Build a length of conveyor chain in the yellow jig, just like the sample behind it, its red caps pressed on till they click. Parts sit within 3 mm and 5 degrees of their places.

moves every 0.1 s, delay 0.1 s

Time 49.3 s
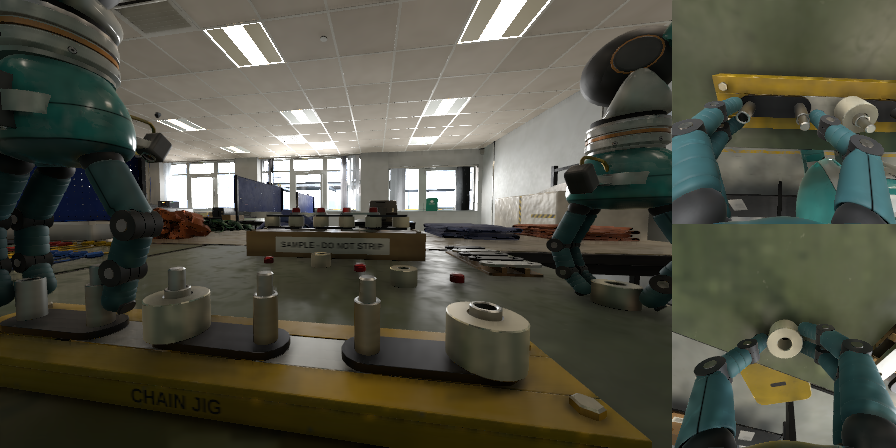C503 R574518318500600500466500594032t500475646i512523647m488524647e623448262 L450511297500600500598500480075t500539646i512446646m488447646e377443281

Rt500508497i500494498m500495498 L502480502500499500500i500498500m500498500
R500500500t500513497i500491498m500493498 L504481506500498500500i500504500m500503500
R499497500t500509498i500493499m500495499 L509486516500495500500t500501500i500506500m500506500
R498494500t500509498m500494499 L514492526500492501500i500507500m500507500
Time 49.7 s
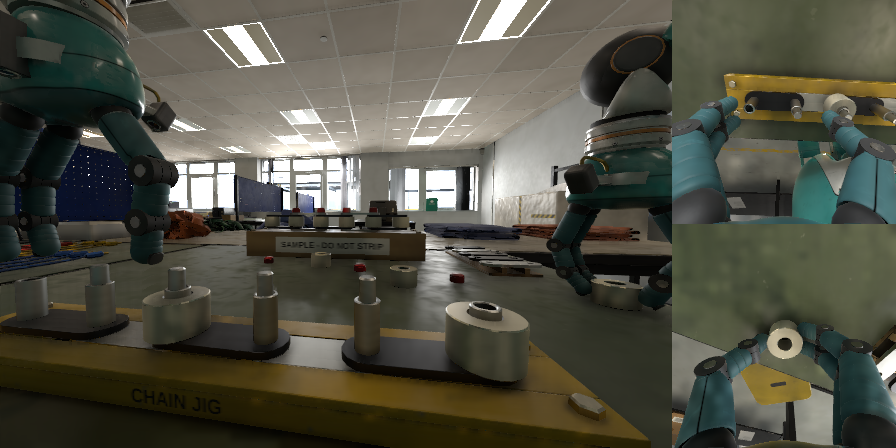C502 R574518318500600500467500594030t500476645i512523646m488523646e623448262 L451503299501600500598500482092t500552645i512443646m488443646e377441280

R494491498i500492498m500493498 L521497538500488500500e526496525
R488489496 L526500547500485500500e532496529
R476487492 L529503553500483500500e537500532
R464486489t500509497 L531505557500482500500e540504532
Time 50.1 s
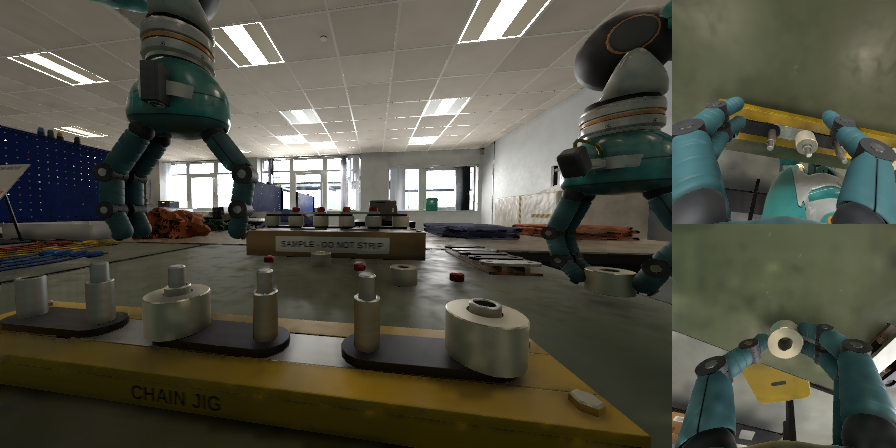C502 R570514316500600500467500594030t500476645i512523647m488523646e622447263 L461501316500600500600500502087t500552645i512449646m488449646e388439290

R454487485500501500500m500493498 L531508558501481500500e543507530
R447486483500501501500t500510497 L531510558501481500500e545509527
R443485481i500491497m500492498 L532510558501482499500e550509525
R443485481 L532510558501482499500
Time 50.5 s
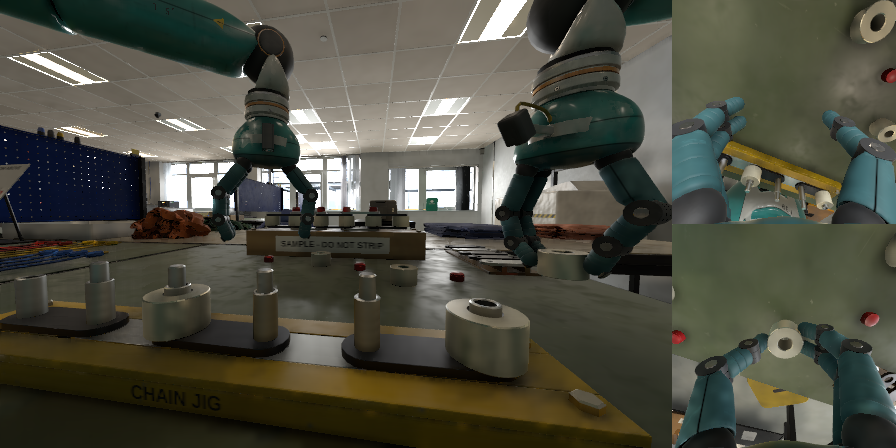C503 R549507310500600500467500595030t500476645i512523647m488523646e616443271 L476505341500600499596501529086t500552645i512449646m488449646e408441303

R443486481 L529510553502483500500
R443488481500501501500t500512496i500490497m500491497 L524512545501485500500
R443488481500501501500e454484526 L519510535501489500500
R444490481e452483522 L514509526502492500500
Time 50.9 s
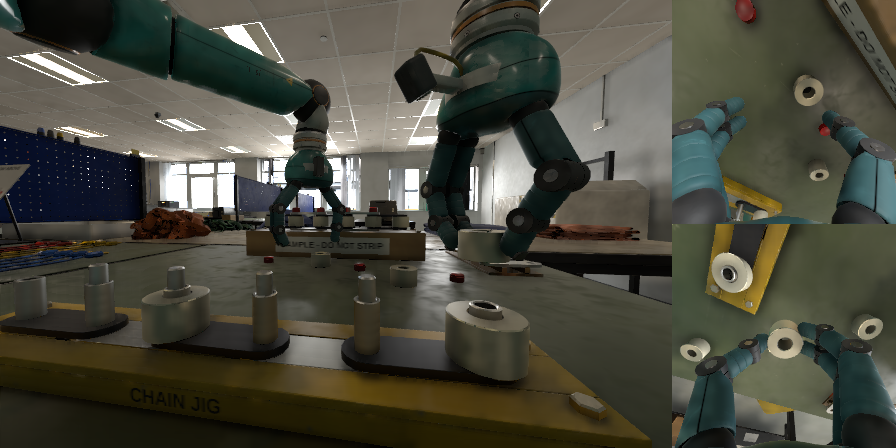C503 R524502302500600500468500595030t500476645i512522646m488523646e600437285 L488510362500600498586501551086t500552645i512449646m488449646e431448311

R444492481 L508508516502495500500
R444494482500501501500 L504507509501497500500
R449497483
R456500486 L501501501
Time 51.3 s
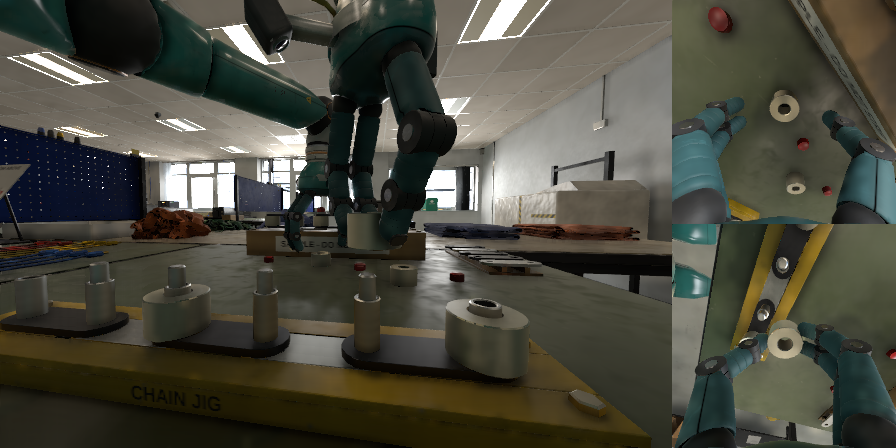C503 R500498294500600500469500595030t500476645i512522646m488523646e577431295 L491513368500600499582501557086t500552645i512449646m488449646e442452312

R466502489e465495504
R476503492
R486504495
R492504498
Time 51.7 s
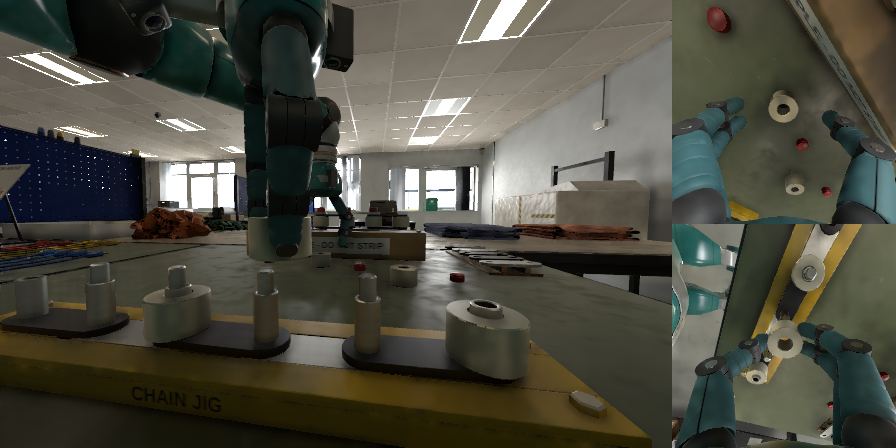C502 R487500290500600500469500595030t500476645i512522646m488523646e561429298 L492513368500600500582500557086t500552645i512449646m488449646e442452312

R496502499
hold
hold
hold
hold
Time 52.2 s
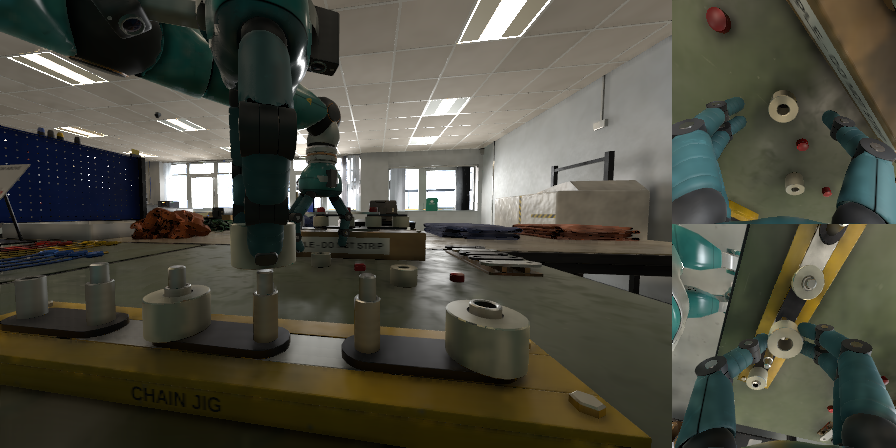C502 R485500290500600500469500595030t500476645i512522646m488523646e559429298 L492513368500600500582500557086t500552645i512449646m488449646e442453312

R500501500 L501502500t500494500i500509500m500509500
R500502501 L502504500t500491500i500512500m500513500
R500504501 L502507500t500491500i500512500m500513500
R500505500 L500510500t500492500i500512500m500512500
R500507499 L500511500t500494500i500511500m500510500
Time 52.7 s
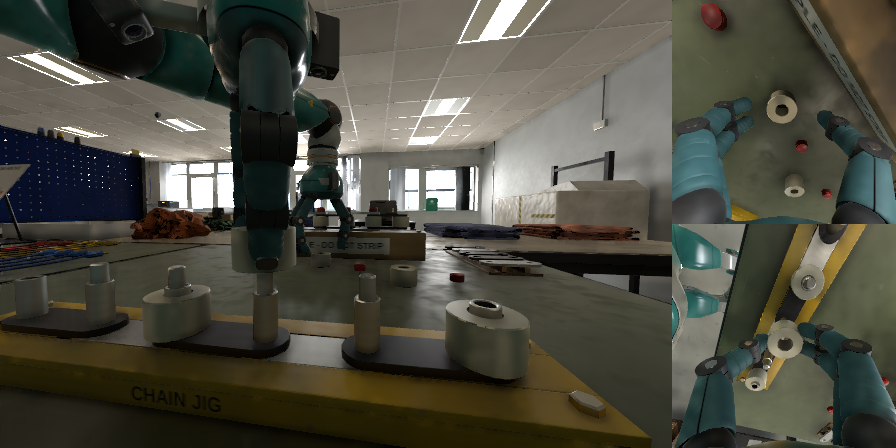C502 R485501290500600500469500595030t500476645i512522646m488523646e559430298 L492514368500600500582500557069t500545645i512459646m488459646e442453312

R500509500 L499510500t500495500i500505500m500505500
R501511500 L500508500t500490500i500505500m500504500
R500512500 L500505500t500496500
R500512500 Li500502500
